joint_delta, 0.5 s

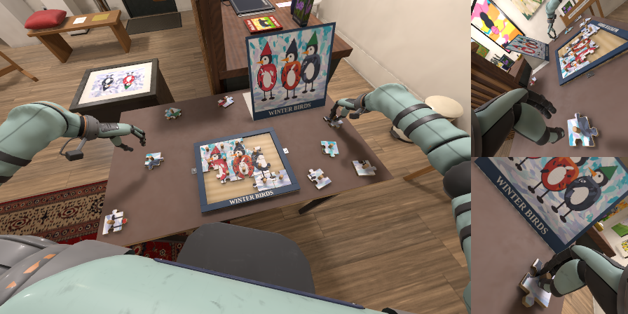R joints 64 49 -52 55 95 -54 1, 677 -312 23, 0 0 -100, 90 43 0, 5, tips 13 30 104, 20 48 105, 5 48 105. L joints -17 74 23 119 113 -70 -7, 368 387 112, 0 0 -100, -76 64 0, 26, tips 13 -20 105, 20 -58 106, 5 -59 106. Torso joints 221. Camera 143 -6 530, 48 12 -87, 18 -98 -4

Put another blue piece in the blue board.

R522544468572505486567495t500507498i499496499m500496498 L498500505502502499501501t500500500i500500500m500500500 T499
